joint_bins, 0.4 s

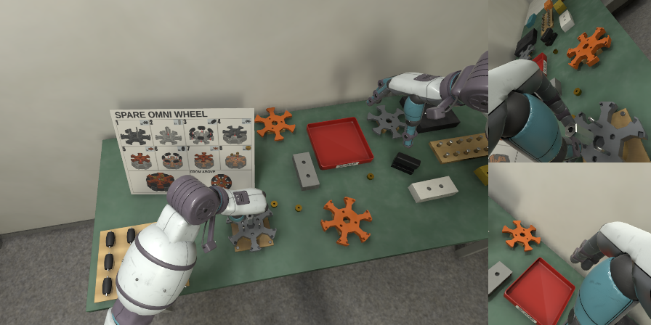R joints 104 62 -38 115 -112 98 -140, 704 -342 1104, 0 0 -100, 100 0 0, 119, tips 21 -14 152, 30 130 154, 6 130 155. L joints 87 36 -41 111 84 -85 -34, 674 53 906, 13 -4 -99, 3 100 -3, 5, tips 21 -40 153, 24 -77 154, 9 -55 81. Torso joints 325. Base. Camera 397 148 1687, 48 -16 -86, -36 -93 -3

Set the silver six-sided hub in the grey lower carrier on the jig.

128 128 128 128 128 128 128 255 128 128 128 128 128 128 128 128 128 123 129 128 129 123 132 137 0 128 128 128 128 128 128 128 128 128 128 128 128 128
